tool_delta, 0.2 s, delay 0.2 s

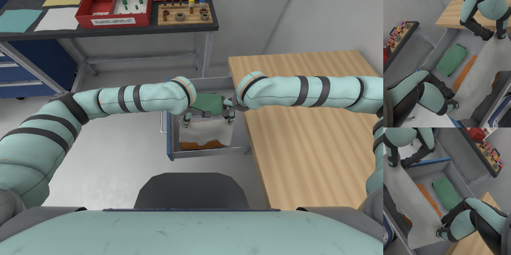R 138 471 261, 8 95 -31, -23 32 92, 5, tips 11 21 105, 18 39 104, 2 39 105. L -19 471 249, -3 95 -32, -9 -32 -94, 4, tips 14 -21 105, 18 -36 103, 5 -38 105. Base. Head 0 57. Camera 1346, 0 90 43, 100 0 0

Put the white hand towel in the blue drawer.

R500499508502500500496t503525491i498486493m503492495 L500501508497500500497t501476492i497512494m499508496 B500500500
